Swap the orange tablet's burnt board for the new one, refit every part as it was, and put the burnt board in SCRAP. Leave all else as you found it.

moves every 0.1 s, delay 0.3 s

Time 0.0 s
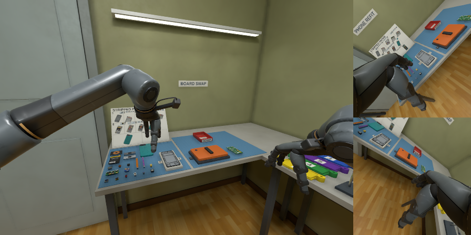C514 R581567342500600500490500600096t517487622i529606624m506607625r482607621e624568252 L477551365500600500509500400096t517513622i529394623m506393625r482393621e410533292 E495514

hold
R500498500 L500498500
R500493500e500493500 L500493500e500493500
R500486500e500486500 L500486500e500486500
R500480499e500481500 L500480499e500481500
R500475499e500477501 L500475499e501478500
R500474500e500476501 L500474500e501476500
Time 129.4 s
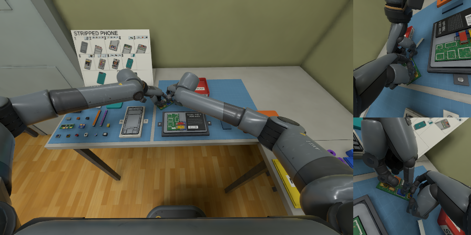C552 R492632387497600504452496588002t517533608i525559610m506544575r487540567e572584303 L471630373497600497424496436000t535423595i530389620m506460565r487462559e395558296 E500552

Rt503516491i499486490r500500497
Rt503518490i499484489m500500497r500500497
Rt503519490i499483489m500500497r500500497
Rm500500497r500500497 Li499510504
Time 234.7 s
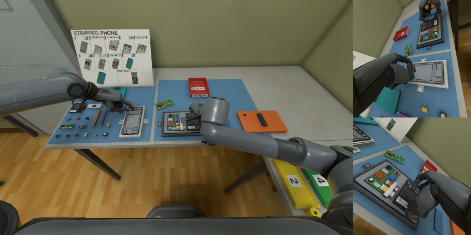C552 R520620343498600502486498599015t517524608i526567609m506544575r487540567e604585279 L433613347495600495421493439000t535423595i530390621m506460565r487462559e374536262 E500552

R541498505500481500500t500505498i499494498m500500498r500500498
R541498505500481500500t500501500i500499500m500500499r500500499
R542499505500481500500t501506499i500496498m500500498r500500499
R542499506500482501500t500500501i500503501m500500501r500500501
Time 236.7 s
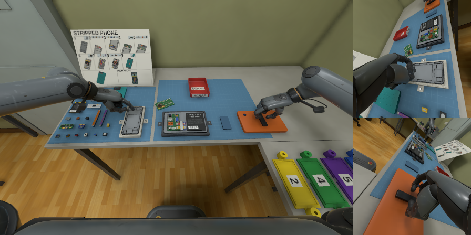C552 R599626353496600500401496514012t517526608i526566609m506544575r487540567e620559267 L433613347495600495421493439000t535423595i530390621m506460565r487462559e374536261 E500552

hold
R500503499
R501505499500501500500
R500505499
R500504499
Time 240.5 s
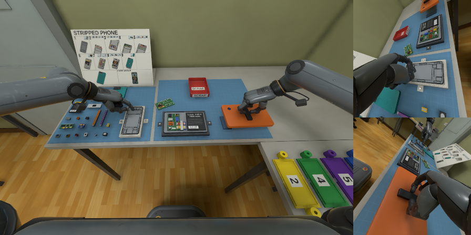C552 R573615351497600500401497515007t517530608i525562609m506545563r487542557e621554266 L433613347495600495421493439000t535423595i530390621m506460565r487462559e374536262 E500552

R445499498
R446500497
R445501498e487511521
R445502498e484510524
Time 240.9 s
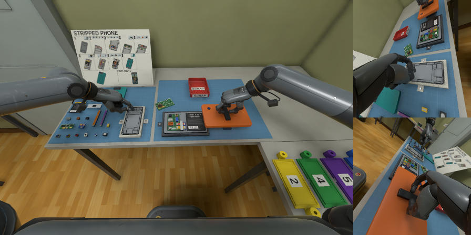C552 R549614350496600501401496516007t517530608i525562609m506545563r487542557e619558271 L433613347495600495421493439000t535423595i530390621m506460565r487462559e374535262 E500552

R446504498501501501500
R448506497
R457508497
R468509499
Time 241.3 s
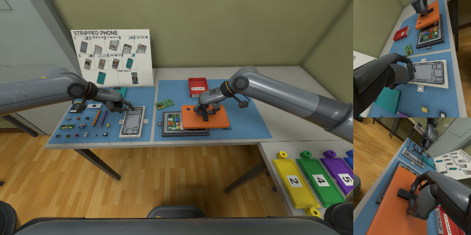C552 R525615349496600501401496516007t517530608i525562609m506545563r487542557e612563281 L433613347495600495421493439000t535423595i530390621m506460565r487462559e374535262 E500552

R481510500
R492509499
R499505499
hold
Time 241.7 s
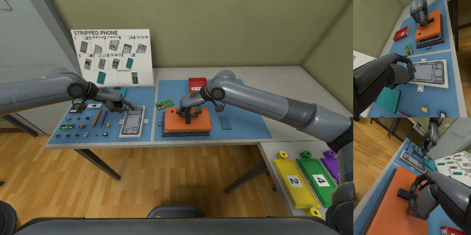C552 R508619348496600501402496517007t517530608i525562609m506545563r487542557e604569289 L433613347495600495421493439000t535423595i530390621m506460565r487462559e374535262 E500552

hold
R500500500
hold
R499501500
R499502500499500499500
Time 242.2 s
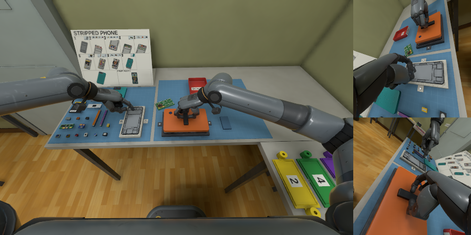C552 R507621348496600502402495517007t517530608i525562609m506545563r487542557e603570290 L433613347495600495421493439000t535423595i530390621m506460565r487462559e374535262 E500552

R498503500
R498502500499500499500
R499502500500500499500
R500502500
R500502499
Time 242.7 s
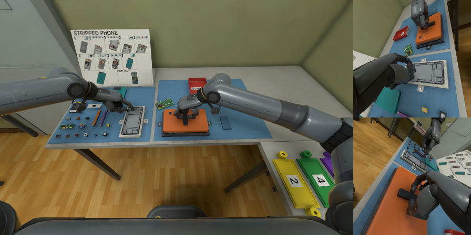C552 R506622348496600501402496517007t517530608i525562609m506545563r487542557e602571291 L433613347495600495421493439000t535423595i530390621m506460565r487462559e374535262 E500552

R501502500
R500501500
hold
hold
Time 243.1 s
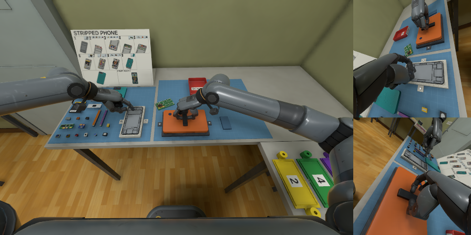C552 R506623348497600501401497517007t517530608i525562609m506545563r487542557e602571291 L433613347495600495421493439000t535423595i530390621m506460565r487462559e374535262 E500552

hold
R501502500
R501504500
R501507500
R501510500
R501513500
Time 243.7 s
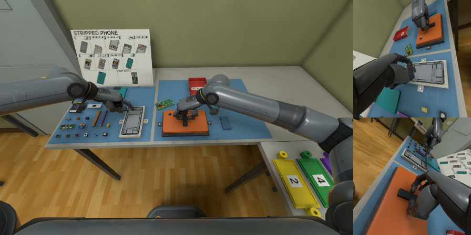C552 R506623348497600501401497517007t517530608i525562609m506545563r487542557e602571291 L433613347495600495421493439000t535423595i530390621m506460565r487462559e374535262 E500552

R501515499499500499500
R502515499
hold
hold
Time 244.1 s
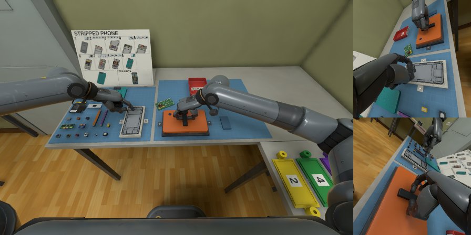C552 R506624349497600502401496517007t517529607i525562609m506545563r487542557e601572292 L433613347495600495421493439000t535423595i530390621m506460565r487462559e374535263 E500552

R502511500t503515495i499487494r500501499
R502507500t503514496
R502504500t502513496i499488495
R502501500t502510497i499491496
R501501499t501503499i500497499
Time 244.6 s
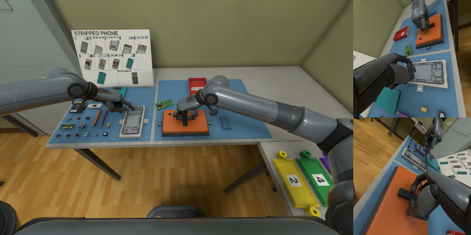C552 R506624349497600502401497517007t516529607i525562608m506545563r486543556e601572292 L433613347495600495421493439000t535423595i530390621m506460565r487462559e374535263 E500552

Rt500499499i500500499
Rt500498499i500501499
Rt500497500i500502499
Rt500497500i500503500
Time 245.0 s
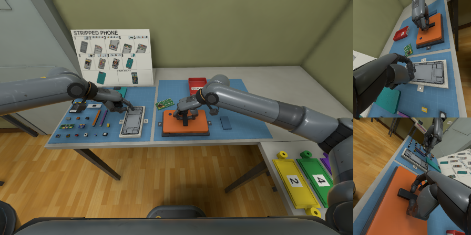C552 R506624348498600501401497517007t516529607i525562609m506545563r486543556e601572291 L433613347495600495421493439000t535423595i530390621m506460565r487462559e374535262 E500552

hold
Ri500503501m500500502r500499502
R500498500t500500501m500499506r500498506
R500494501t501500501m500498507r500497506
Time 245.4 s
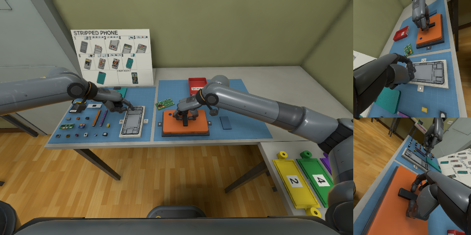C552 R506624348498600501401498517012t516526606i526565608m506545563r486543556e601572291 L433613347495600495421493439000t535423595i530390621m506460565r487462559e374535262 E500552

R499490502500501500500t501497501i500504501m500499507r500498506
R496488507500507500500t501491501i501509501m500500505r500499505
R492487512500513500500t500490501i501510500m500501504
R488490517500515500500t500493500
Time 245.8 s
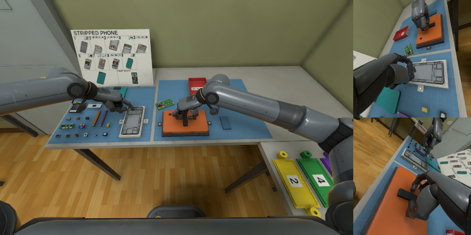C552 R506622348498600501401498517013t517525607i526567608m506543570r487540562e601571291 L433613347495600495421493439000t535423595i530390621m506460565r487462559e374535262 E500552

R485494520500516500500e488500511
R485497522500517500500i500501500
R485499522500518500500r500500501
R485500521500518500500
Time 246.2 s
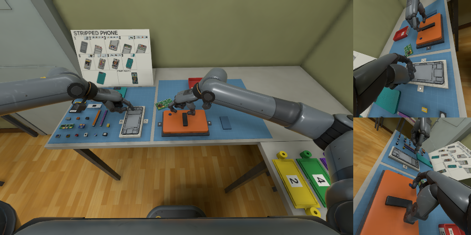C552 R502618354498600501406498535028t517515608i527577609m506544574r487540566e599571294 L433613347495600495421493439000t535423595i530390621m506460565r487462559e374535262 E500552

R485501521501517500500
R485503522501517500500
R485505521500517500500
R485506521500518500500
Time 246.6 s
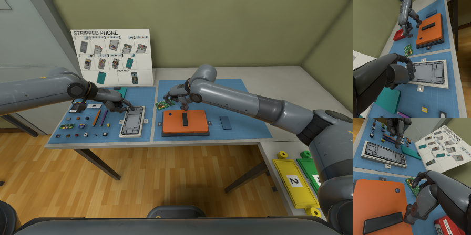C552 R496617363498600500417498556029t517515608i527578609m506544575r487540567e592572299 L433613347495600495421493439000t535423595i530390621m506460565r487462559e374535262 E500552

R486507521501517499500
R486510520501517499500
R487513518500517500500
R489517515500517500500
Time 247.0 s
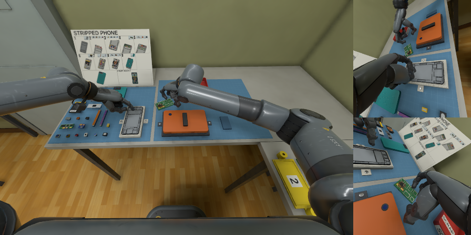C552 R490619372498600500435498576029t517515608i527578609m506544575r487540567e582576303 L433613347495600495421493439000t535423595i530390621m506460565r487462559e374535262 E500552

R492519512501516500500
R495517507501512500500
R498513503500507499500
R500507501500503499500
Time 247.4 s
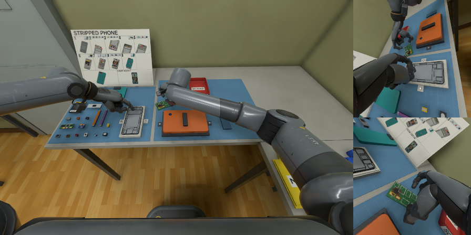C552 R484625381499600500459499591029t517515608i527578609m506544575r487540567e570580306 L433613347495600495421493439000t535423595i530390621m506460565r487462559e374535262 E500552

R500503500501501500500
hold
hold
R501501499
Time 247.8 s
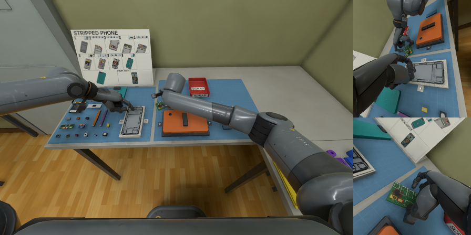C552 R483630383500600501468499595029t517515608i527578609m506544575r487540567e565582305 L433613347495600495421493439000t535423595i530390621m506460565r487462559e374535262 E500552

R502503498499501500500
R501504499
R500503500e501498500
R500503500
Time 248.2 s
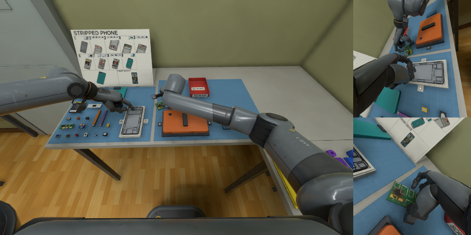C552 R483631382499600501468499595029t517515608i527578609m506544575r487540567e565583305 L433613347495600495421493439000t535423595i530390621m506460565r487462559e374535262 E500552

R501503500
hold
hold
R500502500t500505500i499495500
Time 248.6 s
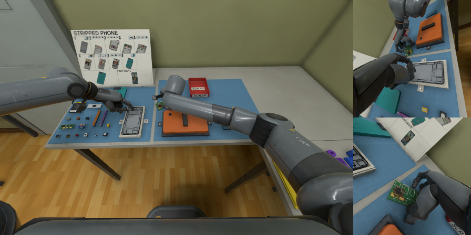C552 R483632382499600501469499595029t517515608i527578609m506544575r487540567e565583305 L433613347495600495421493439000t535423595i530390621m506460565r487462559e374535262 E500552

hold
Ri500498500
Rt501502499i500498499
Rt501506499i500493498m500500498r500500498
Rt501511498i499489497m500500497r500500497
Rt501512498i499488497m500500497r500500497
Ri499487496m500500497r500500497
Rm500500497r500500497
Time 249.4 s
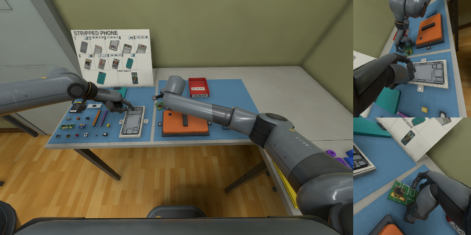C552 R483632382499600501469499595027t517517608i527576609m506544573r487540566e565583305 L433613347495600495421493439000t535423595i530390621m506460565r487462559e374535262 E500552

Rm500500497r500500497
Rm500500497r500500497
R501501500
R501499500m500500497r500501497
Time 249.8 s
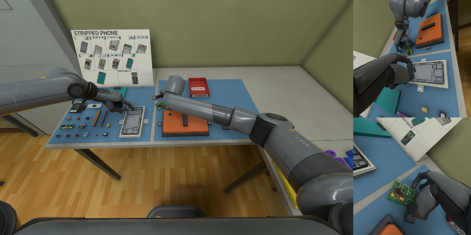C552 R483632382499600501469499595027t517517608i527576609m506544570r487540562e565583305 L433613347495600495421493439000t535423595i530390621m506460565r487462559e374535262 E500552

R500497500
R500493500t501513497m500500497
R500490500i499488496m500501498r500501499
R500489500
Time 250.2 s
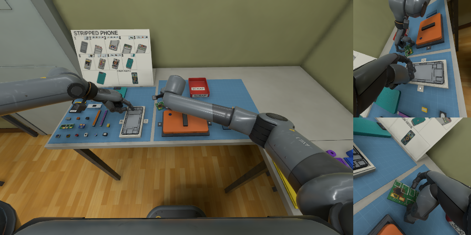C552 R483632382499600500469499595027t517517608i527576609m506544566r487541558e565583305 L433613347495600495421493439000t535423595i530390621m506460565r487462559e374535262 E500552

R499492499
R500496500r500501499
hold
hold
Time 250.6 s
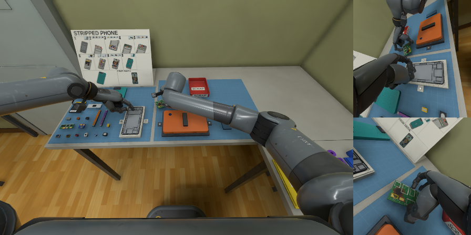C552 R483628382499600501469499595027t516517608i527576609m506545564r487542557e566582306 L433613347495600495421493439000t535423595i530390621m506460565r487462559e374535262 E500552

hold
R504493502500502500500
R509486506500504500500
R520483513500506500500
R532483519500509500500
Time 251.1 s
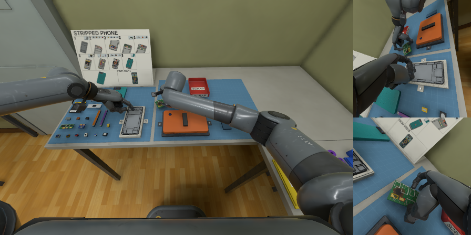C552 R483628382499600500469499595027t516517608i527576609m506545564r486543556e566581306 L433613347495600495421493439000t535423595i530390621m506460565r487462559e374535262 E500552

R540487524500511501500e514490501
R544490527500512501500
R544494528500511500500
R544497527500511500500
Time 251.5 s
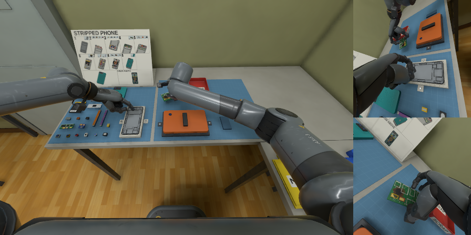C552 R494620389499600501480499598027t516517608i527576609m506545564r486543556e569579306 L433613347495600495421493439000t535423595i530390621m506460565r487462559e374535262 E500552

R545498528500512500500
R544500527500512500500
R540503524501510500500
R533506520501508499500
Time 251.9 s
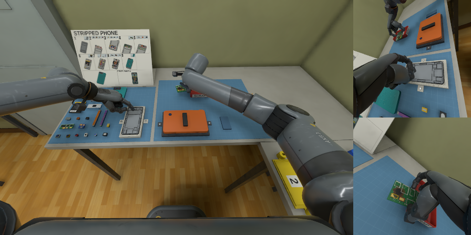C552 R513618401498600500498500600027t516517608i527576609m506545564r486543556e573576306 L433613347495600495421493439000t535423595i530390621m506460565r487462559e374535262 E500552

R521508513500506499500
R510509506500504500500
R504507502
hold
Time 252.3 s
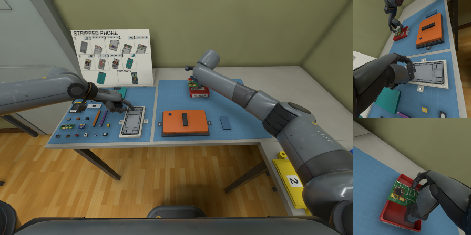C552 R529620411499600501512499599027t516517608i527576609m506545564r486543556e573574307 L433613347495600495421493439000t535423595i530390621m506460565r487462559e374535262 E500552

hold
hold
R503503502500498500500
R506507503500497501500
R505512502e501500500
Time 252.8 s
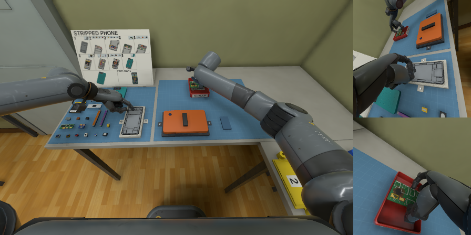C552 R531622412499600501514500599027t516517608i527576609m506545564r486543556e572575307 L433613347495600495421493439000t535423595i530390621m506460565r487462559e374535262 E500552

R502514500
R500512500
R499511499
R500508500
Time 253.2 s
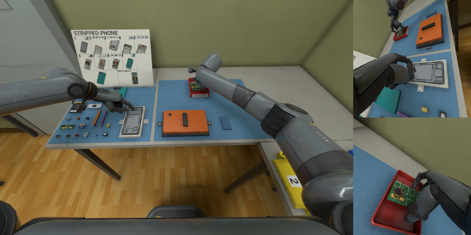C552 R532626413498600500512500599027t516517608i527576609m506545564r486543556e572575307 L433613347495600495421493439000t535423595i530390621m506460565r487462559e374535262 E500552

R500506500
R500503500
Rt503513497
hold
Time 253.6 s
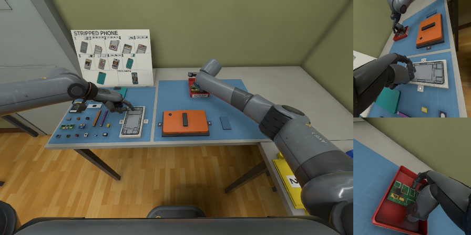C552 R532631413498600501512500599027t516517608i527576609m506545564r486543556e571577307 L433614347495600495421493439000t535423595i530390621m506460565r487462559e374535262 E500552

hold
R500501500t501507498i500494498
Rt499500500i500499500
Rt499499500i500501500
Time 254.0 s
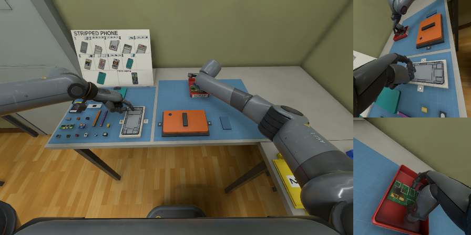C552 R532631413498600501512500599027t517517608i527576609m506545564r486543556e571577307 L433614347495600495421493439000t535423595i530390621m506460565r487462559e374535262 E500552

Rt499498500i500502500
Rt500497501i500503501
hold
Rt500498501i500502501
hold
R500498500t500498501
R500493500
R500488500m500500501r500500501
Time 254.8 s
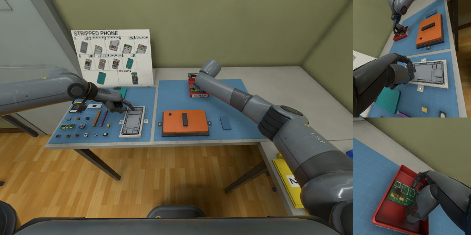C552 R532631413498600501512500599031t517514608i527579610m506545564r486543556e571577307 L433614347495600495421493439000t535423595i530390621m506460565r487462559e374535262 E500552

R500485500t500501500m500499505r500499505
R500484500t500501499m500500506r500499506
R500485500i500499499m500500506r500499505
R499485497500497500500m500500506r500499505
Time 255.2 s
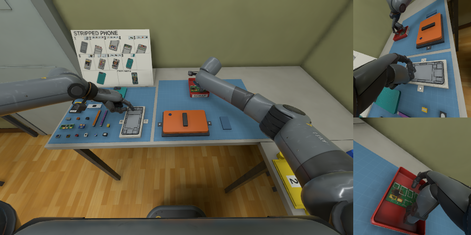C552 R532629413498600501512500599033t517513609i527579610m506545564r486543556e571576307 L433614347495600495421493439000t535423595i530390621m506460565r487462559e374535262 E500552

R498485493499493500500r500499504
R495487486499489500500t500505499i499495500m500499503r500499504
R492489479500485500500r500500502
R489493475500483501500i499495500m500500501
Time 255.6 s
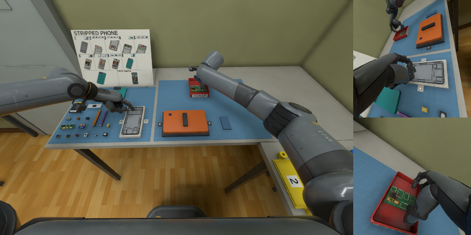C552 R532621412498600501508500600031t517514608i527578609m506544573r487541564e574574307 L433614347495600495421493439000t535423595i530390621m506460565r487462559e374535262 E500552

R489495474500482501500t500504500i499495500e524498489
R489496473500481500500i499495500
R489497472500481500500t500503500
R488497472500482500500t500503500
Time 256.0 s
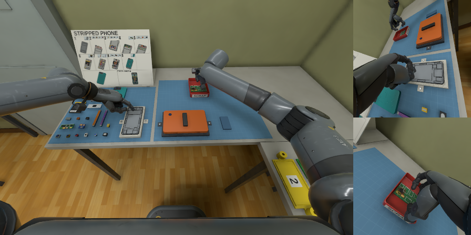C552 R528617403497600500486499599023t517518608i526573609m506544575r487540567e582574304 L433614347495600495421493439000t535423595i530390621m506460565r487462559e374535262 E500552

R489498473500482500500t500501500
R489498473500481501500t501501499i500497498m500500499r500500499
R489499472499481501500t500501500i500501500m500499500r500499500
R489500472500481500500i500501500m500500501r500499500
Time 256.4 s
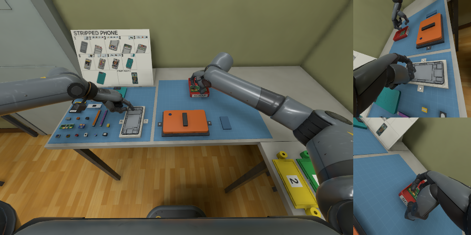C552 R523615391498600501459499591017t517523608i526568609m506544575r487540567e591573299 L433613347495600495421493439000t535423595i530390621m506460565r487462559e374535262 E500552

R489500472500481500500r500500501
R488500472500482500500r500501500
R488500473500482500500
R489502473499482500500m500500499
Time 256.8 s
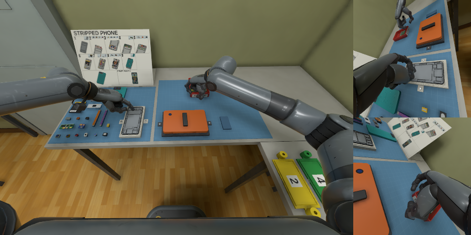C552 R518615379498600501434498575015t517524608i526568609m506544575r487540567e597573295 L433613347495600495421493439000t535423595i530390621m506460565r487462559e374535262 E500552

R489502473499481500500
R489503473500481500500
R489503473500482500500
R489504473500482500500
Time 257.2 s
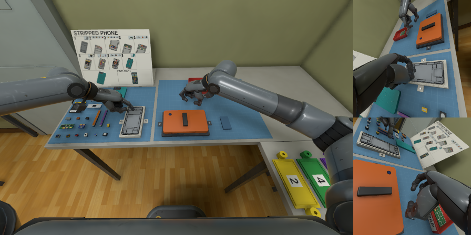C552 R513616366498600500416498555016t517524608i526568609m506544575r487541567e600572292 L433613347495600495421493439000t535423595i530390621m506460565r487462559e374535262 E500552

R490506474500482500500
R491508478500485500500
R494511485499489500500e499500501
R497510492499493500500e499500501
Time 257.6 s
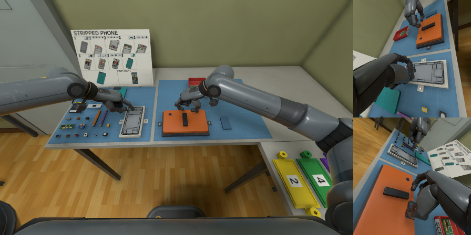C552 R509617355498600501404498529016t517524608i526568609m506544575r487541567e601572291 L433613347495600495421493439000t535423595i530390621m506460565r487462559e374535262 E500552

hold
hold
hold
R499505499
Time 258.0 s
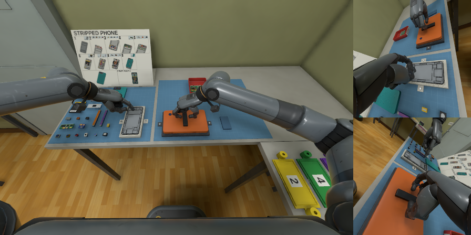C552 R507621349498600500401498515016t517524608i526568609m506544575r487541567e601573291 L433613347495600495421493439000t535423595i530390621m506460565r487462559e374535262 E500552

R499510499500499500500
R500511499
R500509500
R500508500
R500510500
